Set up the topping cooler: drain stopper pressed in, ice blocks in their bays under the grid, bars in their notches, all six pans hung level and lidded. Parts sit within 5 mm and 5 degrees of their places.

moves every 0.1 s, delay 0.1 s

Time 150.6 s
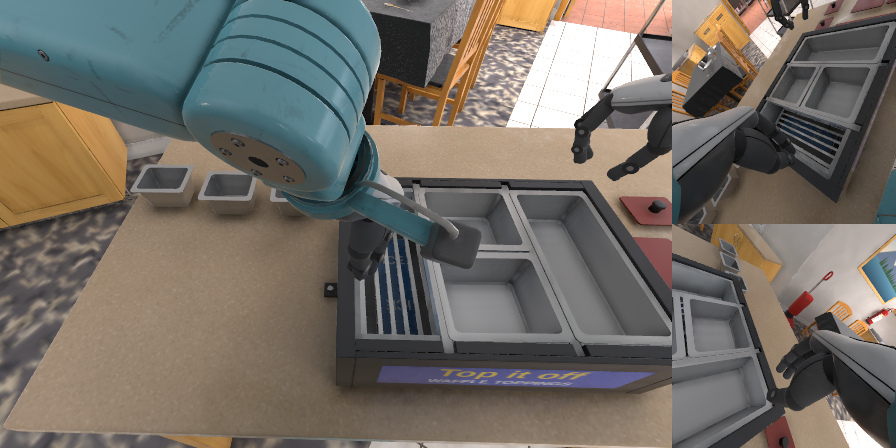C550 R586564331500600500442500582027t515526625i521568625m504567625e631526249 L505566292494598480456479413000t515456624i522446625m504450625e426507294 E500550

hold
hold
hold
L500500500
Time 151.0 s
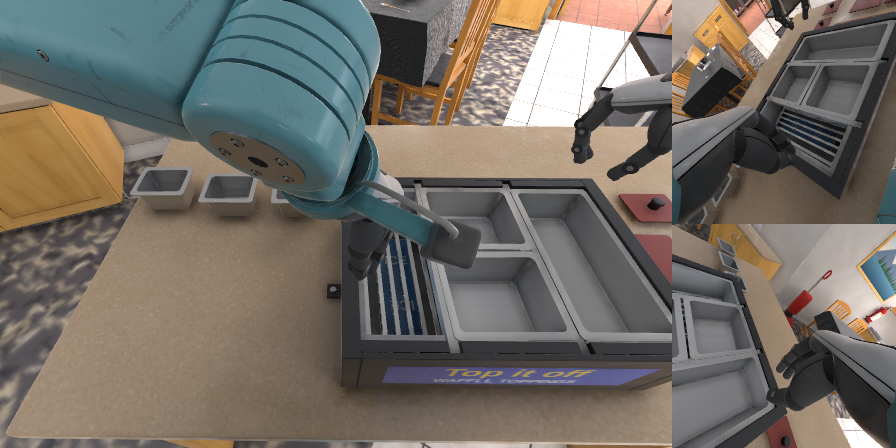C550 R586564331500600500442500582027t515526625i521568625m504567625e630526248 L505566292494598480456479412000t515456624i522446625m504450625e425507295 E500550

Li499502500
hold
hold
L494505514500505500500t501496499
L487510530500509501500
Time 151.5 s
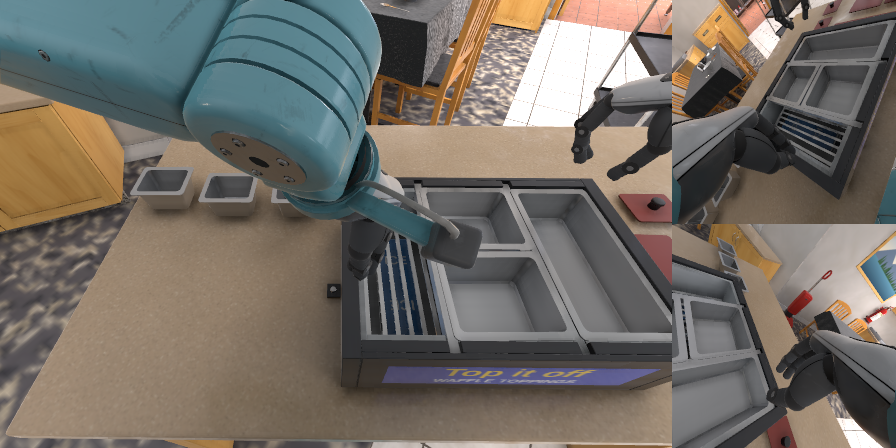C550 R586564331500600500442500582027t515526625i521568625m504567625e630526248 L505566292494598480456479412000t515456624i521446626m504450625e425507295 E500550

L482514542500512501500
L480516546501514501500
L479517548501515501500
L479517548501516501500e483517498
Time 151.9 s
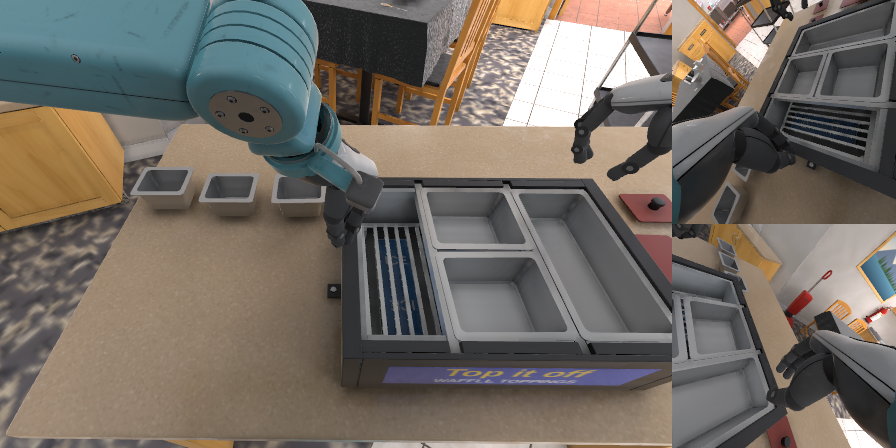C550 R586564331500600500442500582027t515526625i521568625m504567625e630526248 L498571308490598481442479421000t515456624i521446626m504450625e415515295 E500550

L479517548500516500500
L480516548501515500500
L479517548501515501500
L480517548501516501500
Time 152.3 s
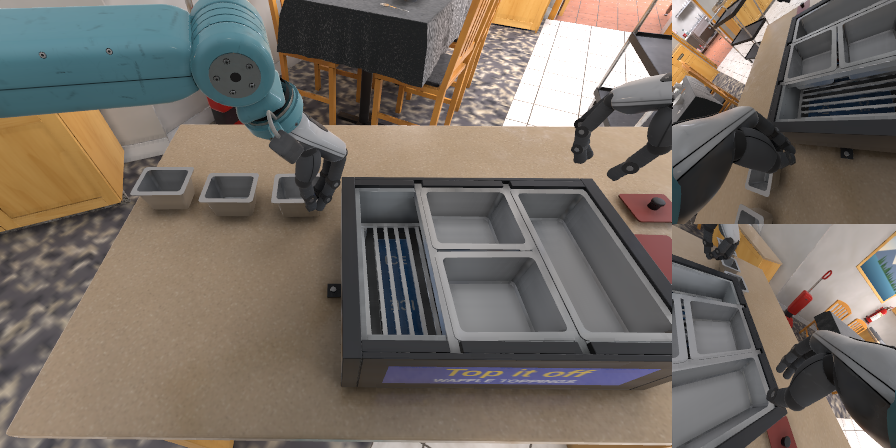C550 R586564331500600500442500582027t515526625i521568625m504567625e630526248 L488580332484598485425478438000t515456624i521446626m504450625e410526296 E500550

L480516547501516501500
L481516543502515501500
L487519530502510501500
L493521516501505501500
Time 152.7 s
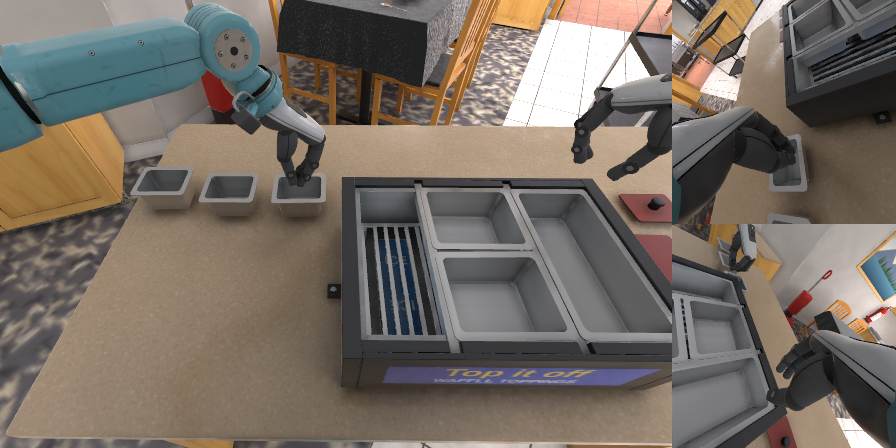C550 R586564331500600500442500582027t515526625i521568625m504567625e630526248 L479587351481598489413478456000t515456624i521446626m504450625e416534298 E500550

L497513507
Le501499500
L500500501
hold
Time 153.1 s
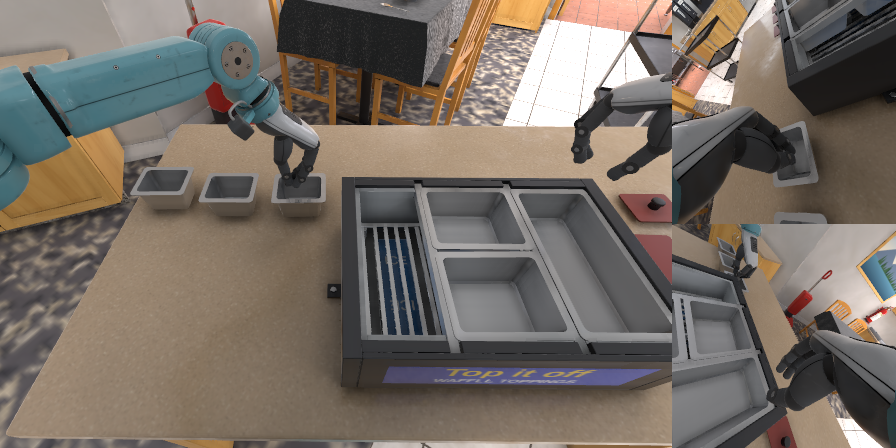C550 R586564331500600500442500582027t515526625i521568625m504567625e630526248 L478592354480597490412477458000t515456624i521446626m504450625e417535298 E500550

L500501500
hold
hold
L500505499t500497499
L500511499i500502499
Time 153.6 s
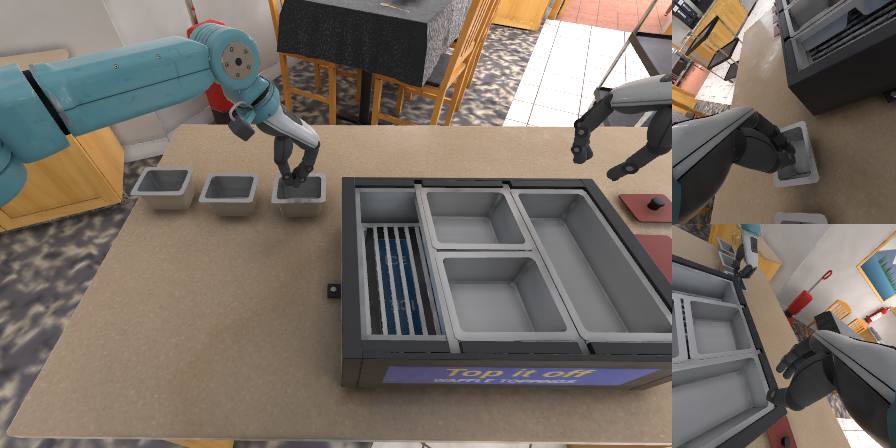C550 R586564331500600500442500582027t515526625i521568625m504567625e630526248 L478592354480597490412478458000t515456624i521446626m504450625e417535298 E500550

L500516500
L500517500
L501519500
L500520500
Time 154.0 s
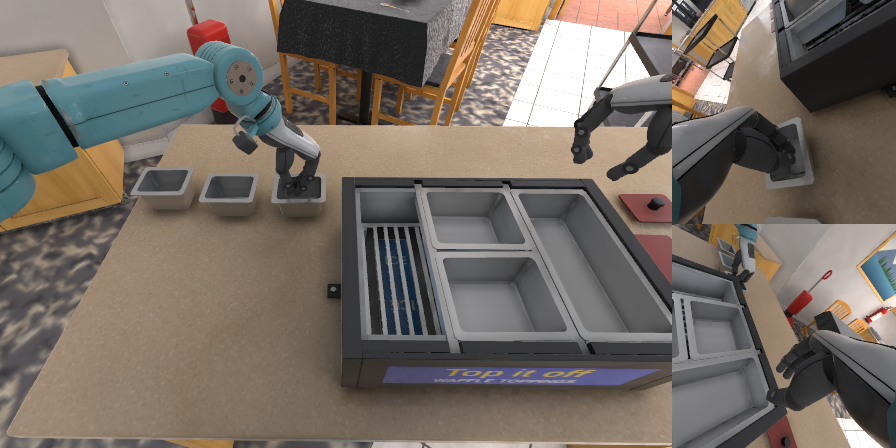C550 R586564331500600500442500582027t515526625i521568625m504567625e630526248 L478598353480597490412477458000t515456624i521446625m504450625e417538298 E500550

L500520500
L500517500i500503499
L500511500
hold
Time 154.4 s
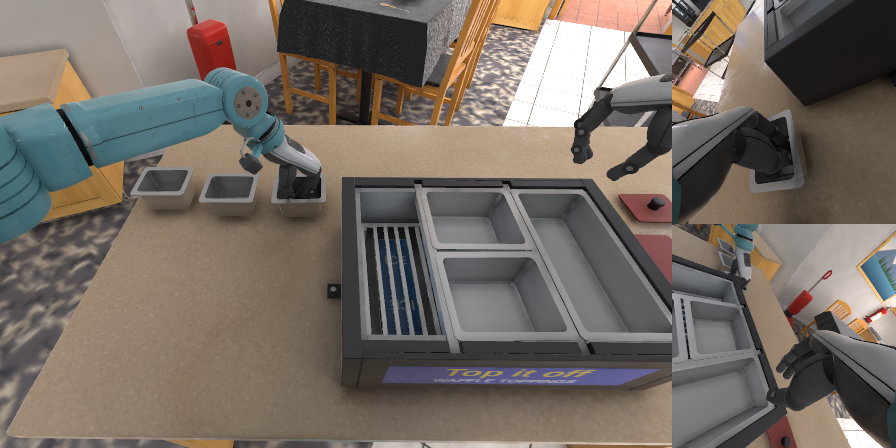C550 R586564331500600500442500582027t515526625i521568625m504567625e630526248 L478607353480597490412477458000t515456624i521446625m504450625e419543298 E500550

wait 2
L500500500t500498500i499501500m500499500
L500501500t500505500i499497500m500494500
Lt500512500i500492500m500489500
Lt500514500i500491500m500489500
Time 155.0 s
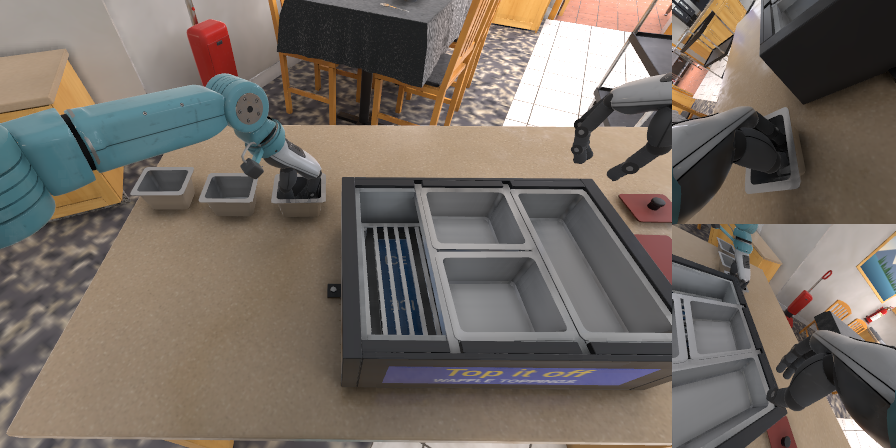C550 R586564331500600500442500582027t515526625i521568625m504567625e630526248 L478607354480597490412477458001t515460624i521443625m504445625e419544298 E500550

Li500492500m500491500
Lt500506500i500496500
Lm500496500
Lt501504501m500496501
Lt501505501m501495501
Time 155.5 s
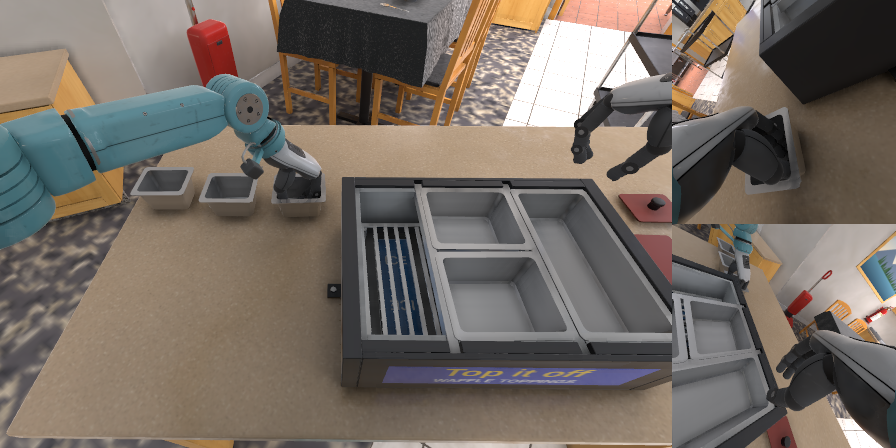C550 R586564331500600500442500582027t515526625i521568625m504567625e630526248 L478607353480597490412477458016t515467623i521436625m504438624e419544298 E500550

Lt501506501
L500498500t500507501m500495501
L500486500t500508501m500494501e498489501
L500471500
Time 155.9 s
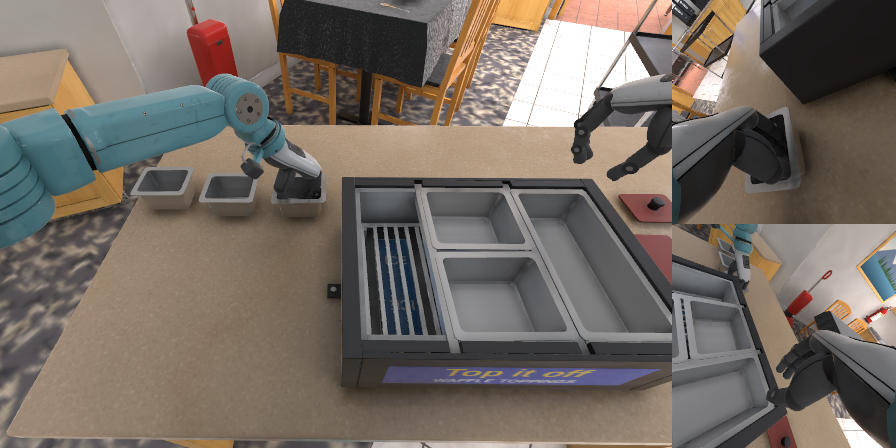C550 R586564331500600500442500582027t515526625i521568625m504567625e630526248 L478606353480597490412477458016t515467624i521436625m505437625e418542298 E500550

L500461500t500509501
L501458499t500510502m499494502
L504458497t500511502
L508459495m499493502
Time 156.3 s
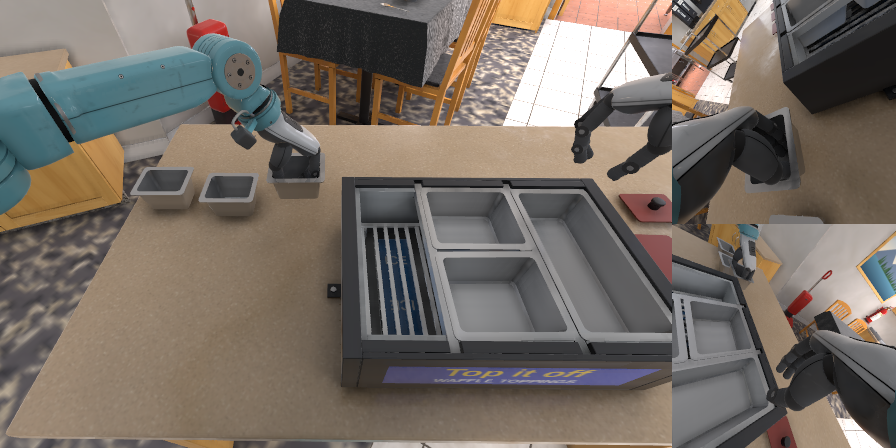C550 R586564331500600500442500582027t515526625i521568625m504567625e630526248 L479590353480597490412478458017t515468624i521436625m504437625e417533298 E500550

L512461491t501511502e504477500
L518463487t501511501e506476500
L526467482500501500500t501512501m499493500
L533472477
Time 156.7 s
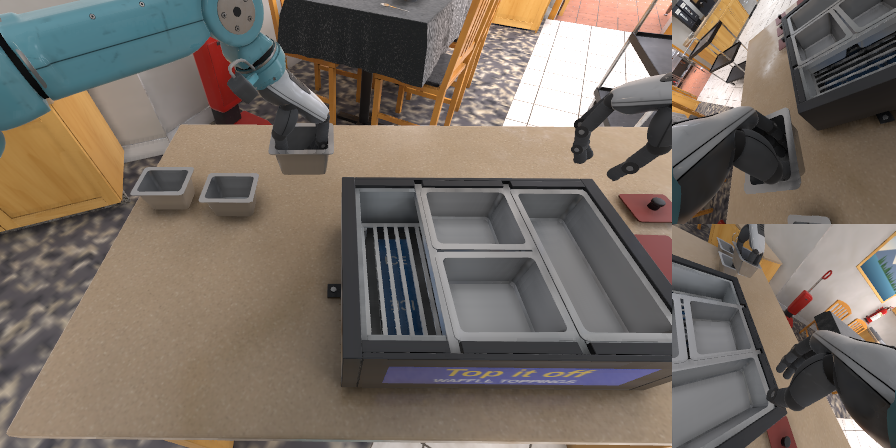C550 R586564331500600500442500582027t515526625i521568625m504567625e630526248 L485574349480597491412478458018t515469624i521436625m504436626e420524298 E500550

L538477474500501500500t501513501
L540483471500502500500t501514502
L541488471m500491501
L540493472t501515502e524490501
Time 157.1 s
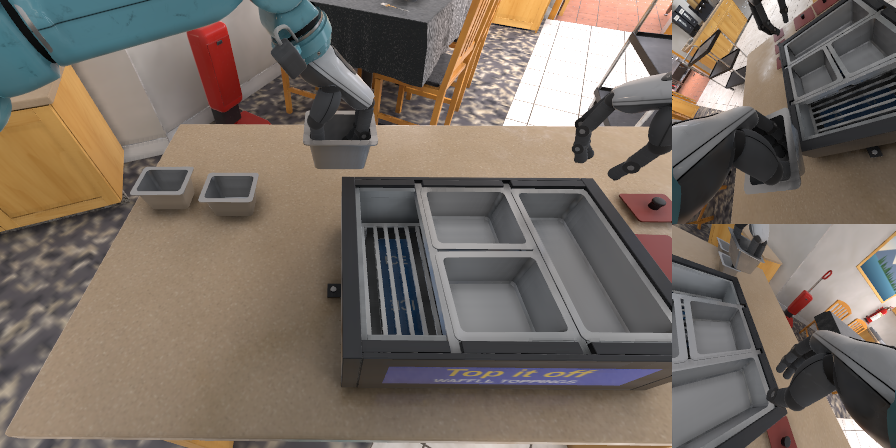C550 R586563331500600500442500582027t515526625i521568625m504567625e630526248 L501565337479597491411477460017t515468624i521436625m504438625e428519299 E500550

L534505475500501500500m500490501e521495501
L527518480t501515502m499489502e517504502
L515526489e507510502
L506525496t502516501m499488502e502511502
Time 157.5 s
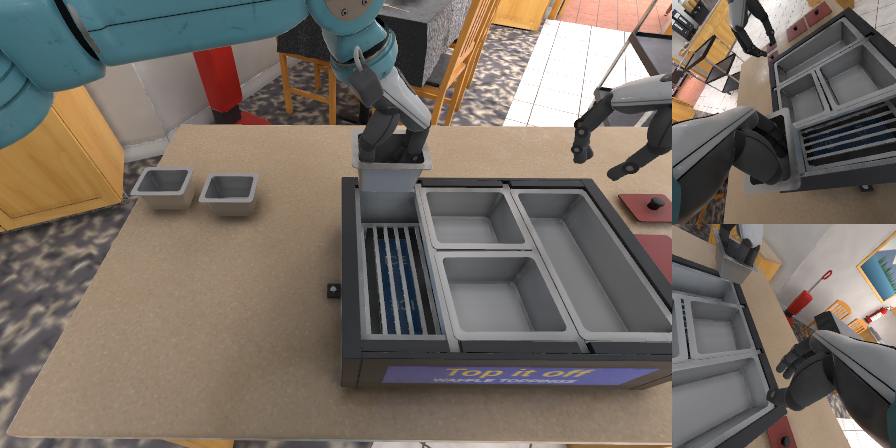C550 R586564331500600500442500582027t515526625i521568625m504567625e630526248 L514568328479597491411477461018t515469624i521436625m504438624e435519300 E500550

L501515499t502516501e498508501
Lm499488502e500504501
L500500501t502518502
Lm499488502
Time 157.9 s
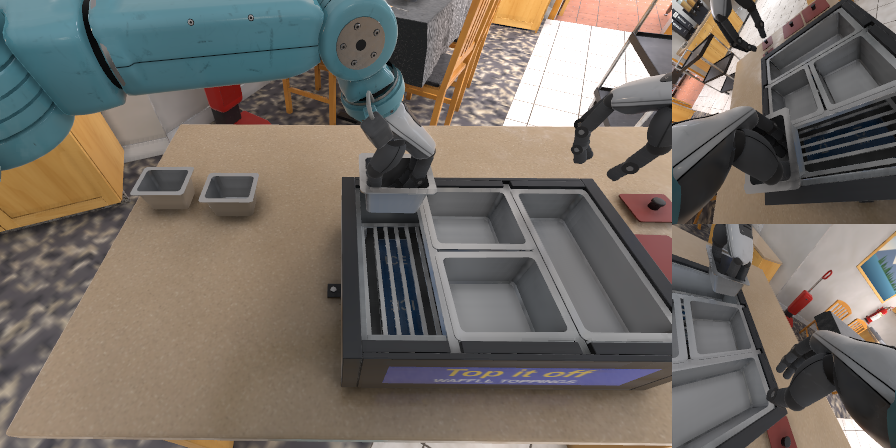C550 R586564331500600500442500582027t515526625i521568625m504567625e630526248 L515574327479597491411477461018t515468624i521436625m504437625e435522300 E500550

Lm499488501
Lt502519501
Lm500487501
hold
L500501500t502520501
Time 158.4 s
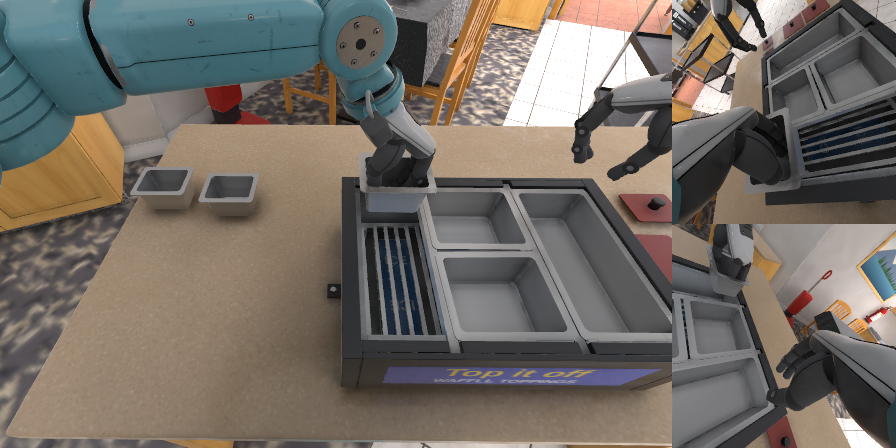C550 R586564331500600500442500582027t515526625i521568625m504567625e630526248 L515575327479597491411477461017t515468624i521436625m504437625e435522300 E500550

L500507499499500499500t502521502m499486502
L500514499498499499500
L499520500m499485501
L500524500
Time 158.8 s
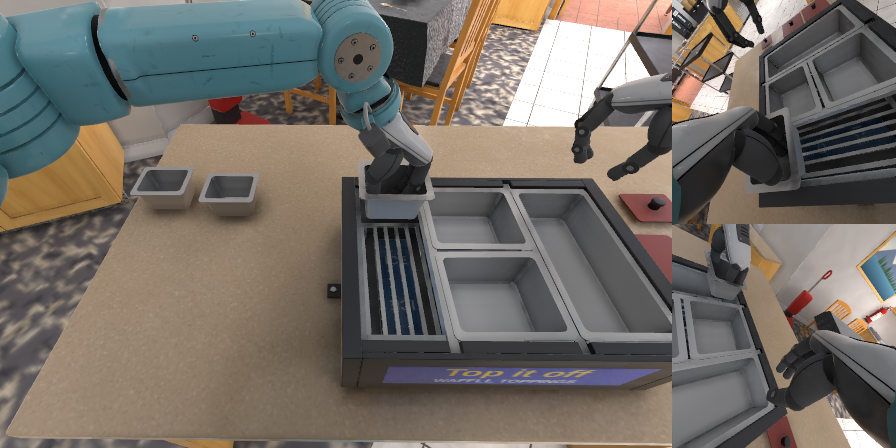C550 R586564331500600500442500582027t515526625i521568625m504567625e630526248 L515580327480597489411477461018t515469624i521436625m504437625e435525301 E500550

L500524500e501509501
L500521500m498484502
L500514500
L500509500
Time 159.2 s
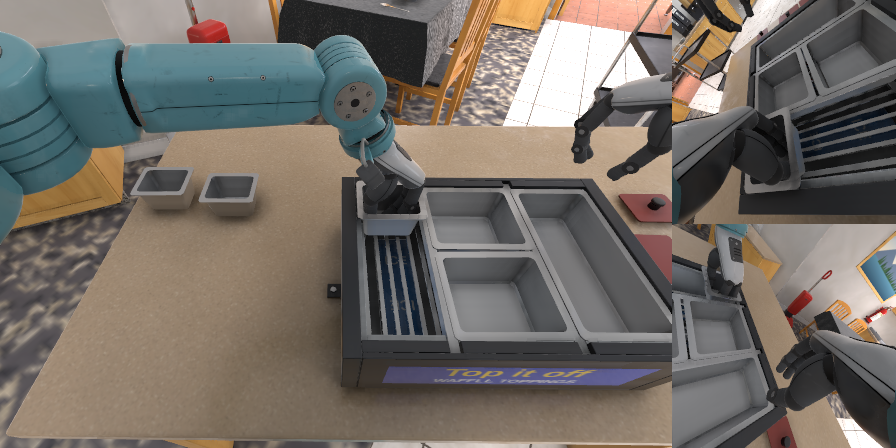C550 R586564331500600500442500582027t515526625i521568625m504567625e630526248 L515589327480597489411477460017t515468624i521436625m504437625e435528301 E500550

L500506500m499484502
L500505500
L500503500
L500502500t502522501m499484501
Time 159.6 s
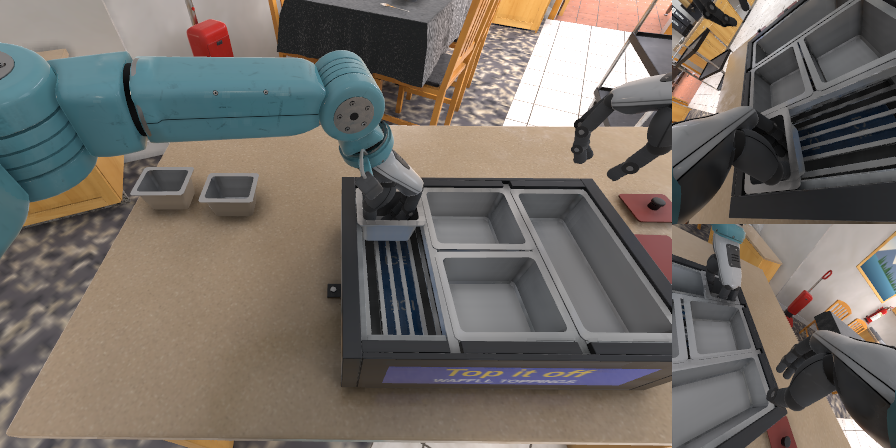C550 R586564331500600500442500582027t515526625i521568625m504567625e630526248 L515591327480597489411477460018t515468624i521436625m504436625e435531301 E500550

hold
hold
Lt503523502m499483502
Lt503523502
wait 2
L500499500t500503502i500505500m500501501
Lt500500502m500505500
Lt500498501i500505500m500506499
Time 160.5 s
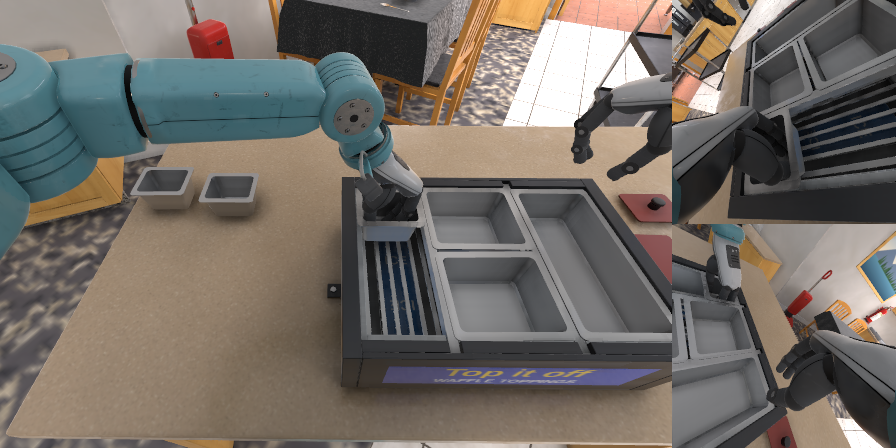C550 R586564331500600500442500582027t515526625i521568625m504567625e630526248 L515591327480597489411477460017t515468623i521436625m504436626e435531301 E500550

L500499500t500495500i500505500m500507499
L500498500t500493500i500505500m500506500
L500495500i500505500m500505500
L500485500t500495500i500506500m500505500
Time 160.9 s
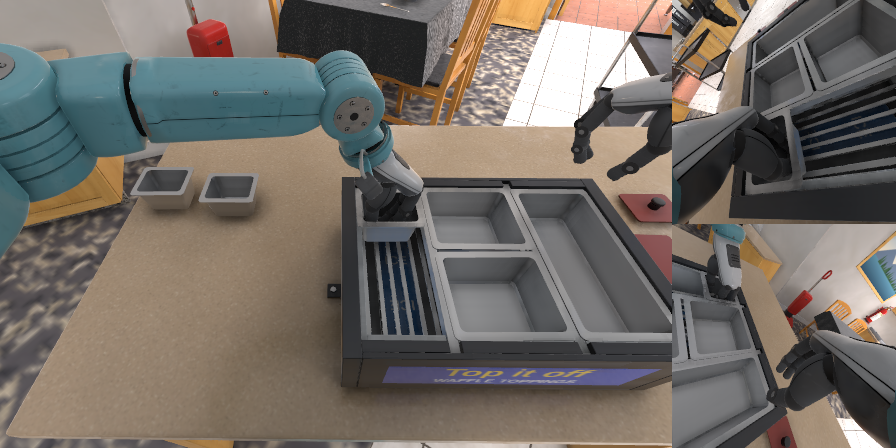C550 R586564331500600500442500582027t515526625i521568625m504567625e630526248 L515591327480597489411477461007t515465625i521443626m504443626e435530301 E500550

L500473500t500494500i500505500m500505500
L500461500t501483494i499511496m500506498
L498455501t504468484i498521489m501511494e500475497
L488459505t504468483i498522489m501511494
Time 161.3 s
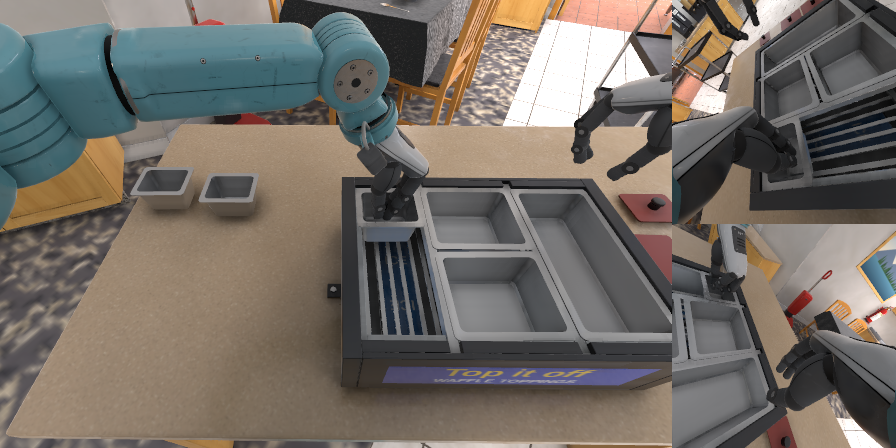C550 R586564331500600500442500582027t515526625i521568625m504567625e630526248 L515580327480597490411478461000t515458625i521448626m504449625e435526301 E500550

L476470509t504475487i498518491m500509496
L465492513t503484492i499513494m499506497
L458509516t501492496i500508497m499502499
L455517517t501501500i500501500m500498501
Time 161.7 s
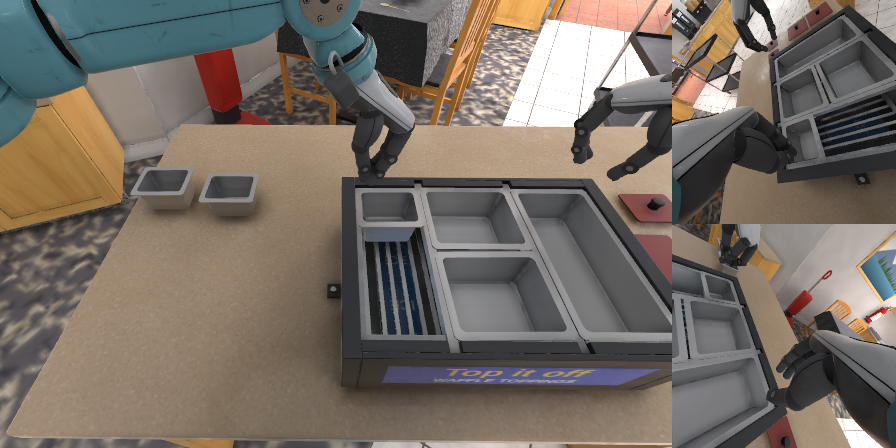C550 R586564331500600500442500582027t515526625i521568625m504567625e630526248 L504569331480597490411478460000t514454623i523449625m503452624e424522299 E500550

L455518518t500502500i499500500e469510494
L455518518
L455518518501501500500
L455518517
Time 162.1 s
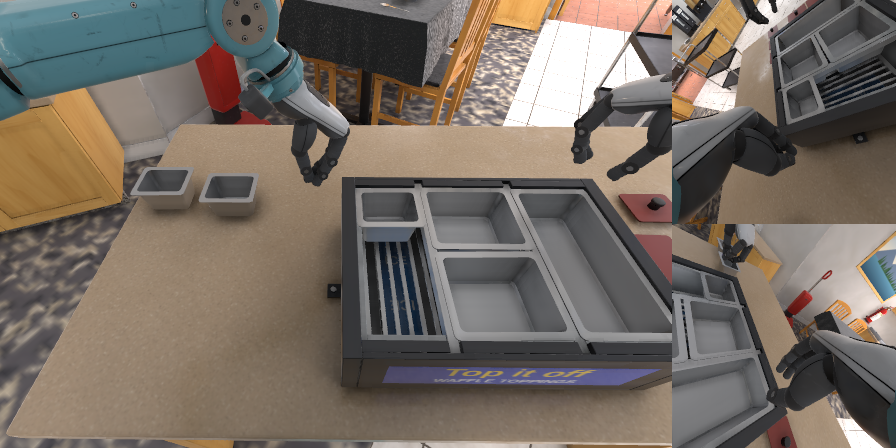C550 R586564331500600500442500582027t515526625i521568625m504567625e630526248 L487576338480597490411478461000t514457623i522448626m503450625e414525297 E500550

L455517517
L455517517500500501500t500498499m501500500e480509491
L455518518e483508491
L455518518m501501500e485509492
